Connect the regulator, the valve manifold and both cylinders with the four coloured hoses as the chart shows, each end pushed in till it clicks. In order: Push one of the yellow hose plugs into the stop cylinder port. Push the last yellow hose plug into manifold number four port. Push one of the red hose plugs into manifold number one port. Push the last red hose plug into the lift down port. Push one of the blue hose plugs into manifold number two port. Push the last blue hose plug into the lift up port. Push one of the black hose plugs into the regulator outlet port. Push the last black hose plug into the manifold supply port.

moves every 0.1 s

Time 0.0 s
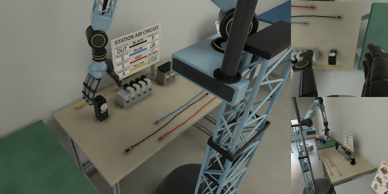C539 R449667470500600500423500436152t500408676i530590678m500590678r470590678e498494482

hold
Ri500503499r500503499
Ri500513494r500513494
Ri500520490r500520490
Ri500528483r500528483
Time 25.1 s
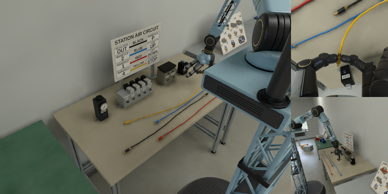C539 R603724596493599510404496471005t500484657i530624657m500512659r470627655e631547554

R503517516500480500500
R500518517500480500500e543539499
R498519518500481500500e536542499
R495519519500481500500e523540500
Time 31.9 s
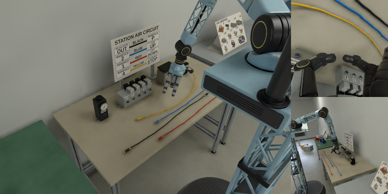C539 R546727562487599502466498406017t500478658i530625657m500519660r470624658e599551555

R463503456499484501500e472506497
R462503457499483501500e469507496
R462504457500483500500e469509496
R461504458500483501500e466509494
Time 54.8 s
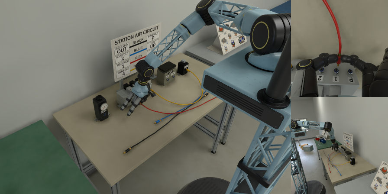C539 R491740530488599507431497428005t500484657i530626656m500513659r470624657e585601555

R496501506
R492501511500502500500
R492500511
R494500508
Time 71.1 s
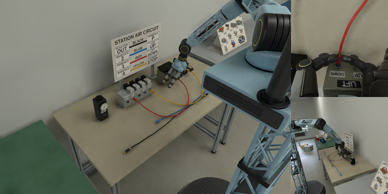C539 R560740600489599508431498428005t500484657i530627655m500512659r470626655e635585558

R494499506
R493499506
R494500505
R493499506
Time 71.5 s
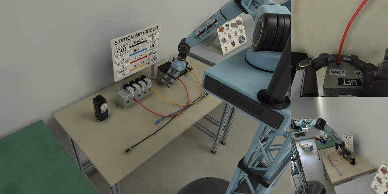C539 R559740601489599507430498428005t500484657i530627655m500512659r470626655e634586558

R493499507e498505500
R492499507
R492499507
hold
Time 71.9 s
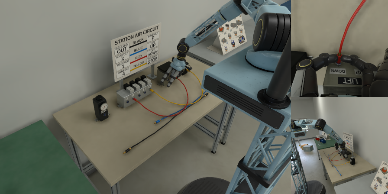C539 R558740602489599507430498428005t500484657i530627655m500512659r470626655e634587558

hold
R495499504
R497500502
R499500500
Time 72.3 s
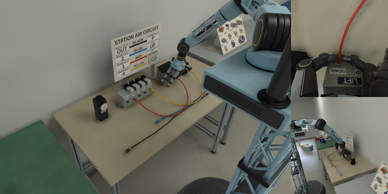C539 R558740602489599508430498428005t500484657i530627655m500512659r470626655e634587558

R501500498
hold
hold
R500501499t500514492m500478486
R499501500t500505497m500492496
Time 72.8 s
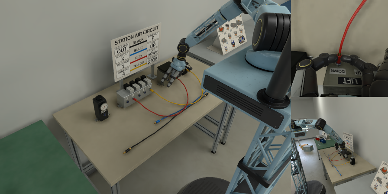C539 R558740602489599508431498428005t500484657i530627655m500512659r470626655e634586558

Rt500499500m500499500
Rm500501500
Rt500499500
R500500500t500499500
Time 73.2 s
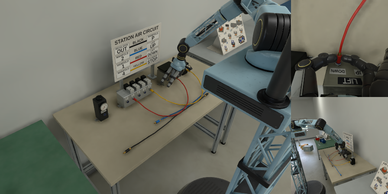C539 R558740602489599508431498428009t500482658i530627655m500514659r470626655e634586558

R501494498t500497500m500502500
R501487495t500495500m500505500
R502479488i500499501m500506500r500499501e508481500
R501475480500499500500t500498500m500504500
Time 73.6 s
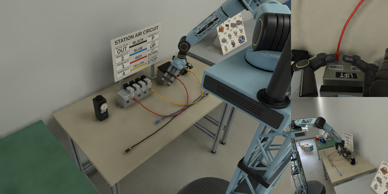C539 R558734599489599508431498428018t500478658i530626655m500519660r470626656e635582558

R499477468500493500500i500499501
R496481461500486500500t500501500i500499501r500499501
R493488455500482500500e501483499
R490491455499480500500e500487499
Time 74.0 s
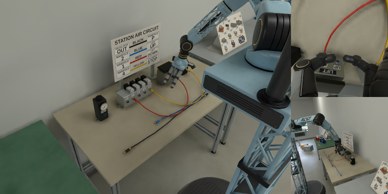C539 R557728585488599507443499418018t500478657i530625656m500520660r470625657e636571557

R489495454499479500500e495491500
R487497454500479501500e493493500
R485498452500480501500e490495501
R484500452499480501500e486498502
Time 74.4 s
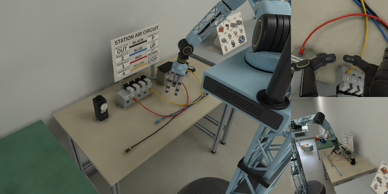C539 R550726564485599503472499404018t500479657i530625656m500520660r470625657e634568557

R482501453499480500500e482499503
R481503452499480500500e480502503
R481502451500479500500e478502503
R481503452500479501500e474505502
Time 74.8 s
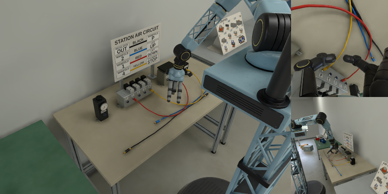C539 R544727547485599499498498400018t500479657i530625656m500520660r470625657e626568559

R479504453499480501500e471507502
R478505453499480501500e470507502
R477504453500480500500e467507502
R478506453500480500500e462510500
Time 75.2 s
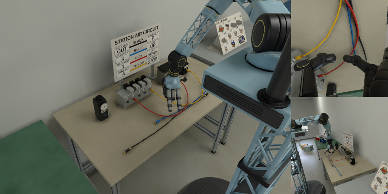C539 R533729526485599494530498404018t500479657i530625657m500520660r470625657e613571559

R477507454499480500500e461511499
R477507456499480501500e459510497
R478507459499480501500e456508495
R480509462499481501500e457507494
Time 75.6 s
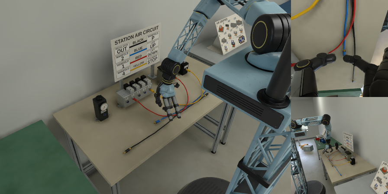C539 R524732508487599489555498417018t500479657i530625656m500520660r470625657e597575559

R482510468499482500500e460507493
R486511474500484500500
R490511483500487500500
R494510490500491500500
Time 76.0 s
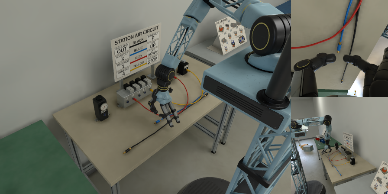C539 R519736499490599487571498430018t500479657i530625657m500520660r470625657e582578556

R497507496500495500500
R499503498
hold
hold
R503508502499500500500
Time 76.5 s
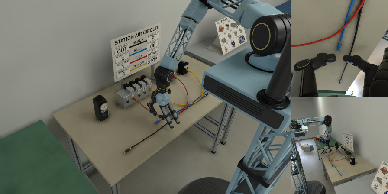C539 R518738498490599486573498432018t500479657i530625656m500520660r470625657e579579555

R506517503
R507524503e505522501
R504525502e506525501
R502521501e502519500
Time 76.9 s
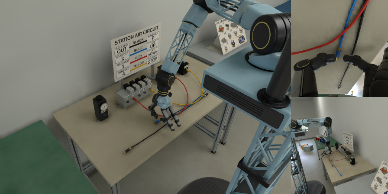C539 R520745499490598485574497432018t500479657i530625657m500520660r470625657e580586555

R501515501e501512500
R500508500
R500505500
R500503500
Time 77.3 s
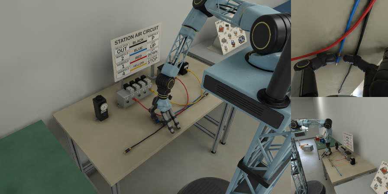C539 R520751499490598485574497432018t500479657i530625657m500520660r470625657e580590555

R500502500
hold
Rt500499501
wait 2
Rt500502501m500497501
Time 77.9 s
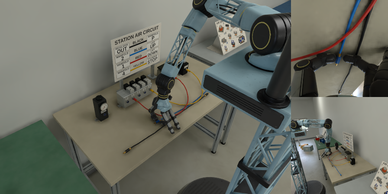C539 R520751499490598486574498432018t500479657i530625657m500520660r470625657e580591555

Rt500504501m500496501
Rm500495501
Rt500504501m500495500
Rt500498500m500498500
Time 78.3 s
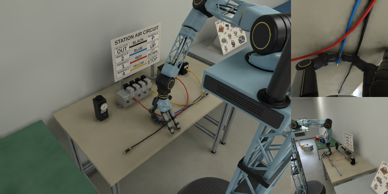C539 R520751499490598486574497432010t500482658i530625657m500516660r470625657e580591555

Rt500504497i500497503m500490494r500498502
Rt500511493i500493506m500479487r500495505
Rt500517489i500493506m500473481r500491508
Ri500492506m500476484r500491507
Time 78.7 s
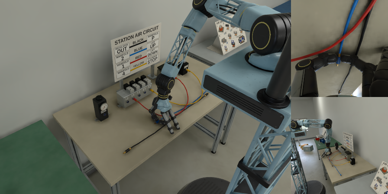C539 R520751499490598485573497432006t500483657i530622659m500512658r470621660e580591555

Rt500518490i500492506m500475484r500492506
Rr500492506
R499501501500500501500i500492506r500492505
Rt500517489m500474483r500492505
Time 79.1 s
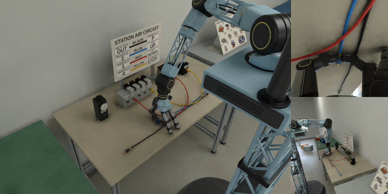C539 R521751499491598485573496432005t500484657i530620661m500512659r470610669e579590555

hold
Ri500507494r500508494
Ri500512489r500516488
Ri500514487r500516488
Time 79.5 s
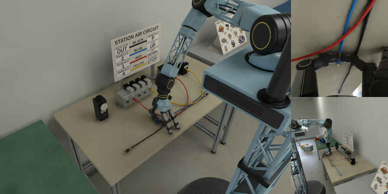C539 R521751499491598485573496432005t500484657i530622659m500513659r470610668e579590555

Ri500507493r500516487
Ri500498502r500508493
Ri500495505r500503497
hold
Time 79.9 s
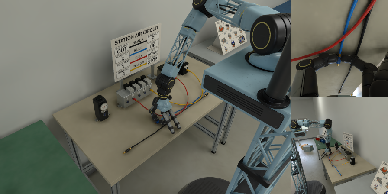C539 R520751499490598485573497432005t500484657i530629653m500513659r470627655e580591555

hold
hold
hold
R500493500
R501484499
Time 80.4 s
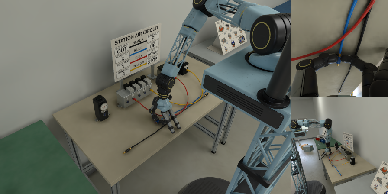C539 R520749499490598485573497432005t500484657i530627655m500512659r470626655e580590555

R503473497500504500500
R505467495499508499500e519480506
R509464493499514499500
R511465492499518499500
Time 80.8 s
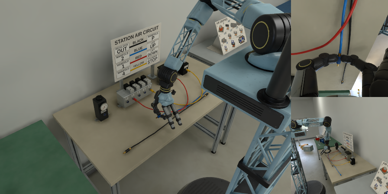C539 R522738498489598486566496425005t500484657i530627655m500512659r470626655e587583557

R511471491499520499500
R509477493499520499500
R508484497499520499500e532508504
R506488500498521499500e529511502
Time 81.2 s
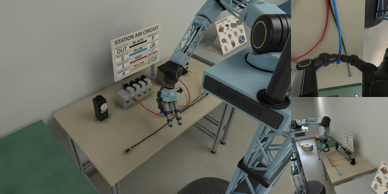C539 R527727495486598488539494408005t500484657i530627655m500512659r470626655e601582559

R504492502498521499500e527512502
R502494505499520499500e525513501
R500498507499520499500e522516500
R498499510498520499500e522514500
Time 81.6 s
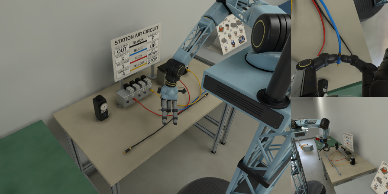C539 R527725497484598490510492401005t500484657i530627655m500512659r470626655e611587560

R496502513498520499500e519516499
R494502516499520500500e517516498
R492504518499520500500e516517498
R490506520499520500500e514517498
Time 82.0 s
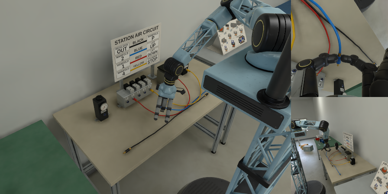C539 R525727504482598493482489402005t500484657i530627655m500512659r470626655e618594559

R488508522498520500500e511519497
R486509525499520500500e509519497
R484510527499520500500e507522496
R481512529499521500500
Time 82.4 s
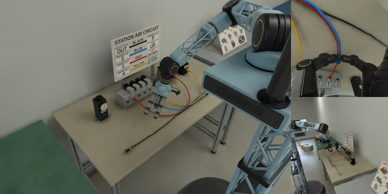C539 R519730514481598496455487411005t500484657i530627655m500512659r470626655e622601558

R478514531499521501500
R476515533499520501500e495521496
R475514533499516501500e492520496
R475514532500512501500e488515497
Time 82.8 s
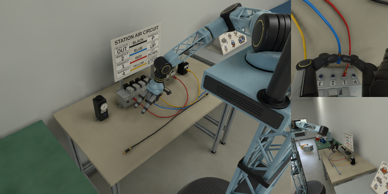C539 R509736528480598498434485426005t500484657i530627655m500512659r470626655e620610556

R477511528e485510498
R480509523e485505499
R484505518e487503499
R488502513e490502499
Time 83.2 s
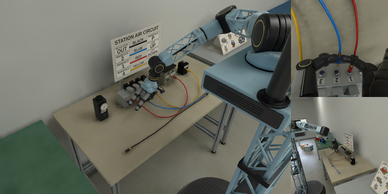C539 R502740537480598499432485428005t500484657i530627655m500512659r470626655e614612556

R494500507
R498500503
R500500500
R500500500500501500500
hold
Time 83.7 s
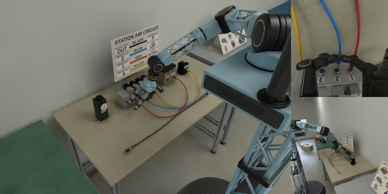C539 R501740538479598500432485428005t500484657i530627655m500512659r470626655e613613556

hold
hold
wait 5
R494500505
R490501510499501499500
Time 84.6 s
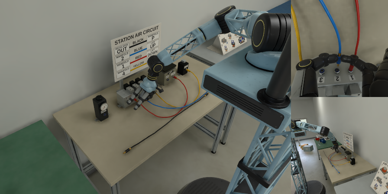C539 R500740539479598500431485429005t500484657i530627655m500512659r470626655e612613556

R489501511
R493501508e495503499
R496500505
R498500503
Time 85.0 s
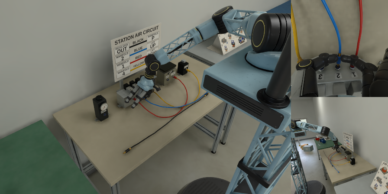C539 R497740542480598499431485429005t500484657i530627655m500512659r470626655e609613555

R496499504
R496500505
R496499505
R495499506
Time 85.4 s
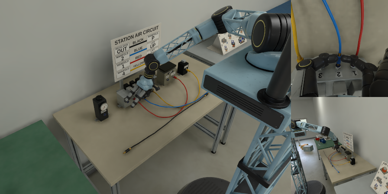C539 R496740544480598499431485429005t500484657i530627655m500512659r470626655e608613555

R494499507
R494500507
R494499507
R494499507
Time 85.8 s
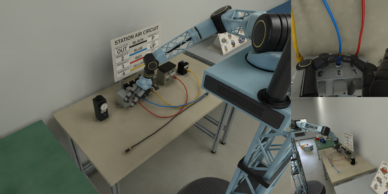C539 R495740545480598499431485429005t500484657i530627655m500512659r470626655e606613555

R493499508
R493499508
R495499506
hold
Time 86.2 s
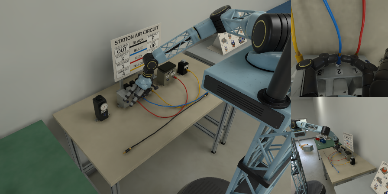C539 R494740546480598499431485429005t500484657i530627655m500512659r470626655e606612555

hold
R497499504
R498499503e501502500
R499500500e502502500
R501500498e502501500
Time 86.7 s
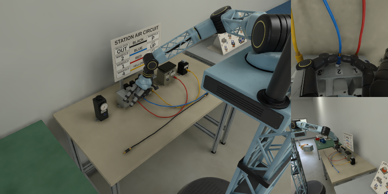C539 R494740546480598499431485429005t500484657i530627655m500512659r470626655e606613555

Re501500500
hold
hold
R501500498
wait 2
R501500499t500509495m500486493
R500500499t500499500m500499500
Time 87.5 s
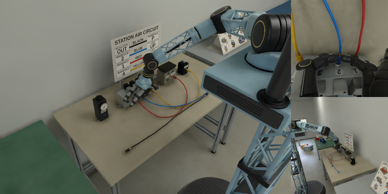C539 R494740545480598499431485429005t500484657i530627655m500512659r470626655e607613555

Rm500500501
Rm500500499
R500501500t500500499m500500499
R501500500t500499499m500501499
R502494499t500496500m500504500
